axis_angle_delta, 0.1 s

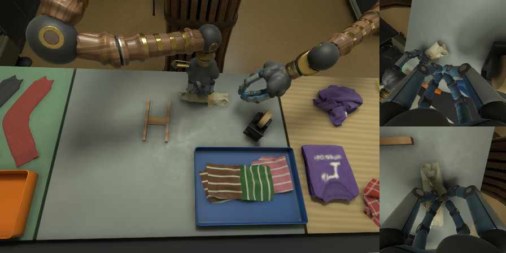R 332 -14 36, 0 1 -100, -66 75 0, 21, tips 0 -18 178, 26 0 178, 0 23 178, -21 0 178. L 396 158 113, 0 -62 -79, 1 79 -62, 8, tips 0 14 179, 14 0 179, 0 -14 179, -14 0 179. Base. Camera 824 -112 800, -37 7 -93, 1 100 7

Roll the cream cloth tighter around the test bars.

right position: -0.1 0.0 0.1; gripper: 2.7; thumb: 0.0 -0.5 0.1; index: 0.4 0.0 0.1; middle: 0.0 0.4 0.1; ring: -0.4 0.0 0.1
left position: 0.0 0.0 0.0; gripper: 0.8; thumb: 0.0 0.0 0.0; index: 0.0 0.0 0.0; middle: 0.0 0.0 0.0; ring: 0.0 0.0 0.0
base: 0.0 0.0 0.0
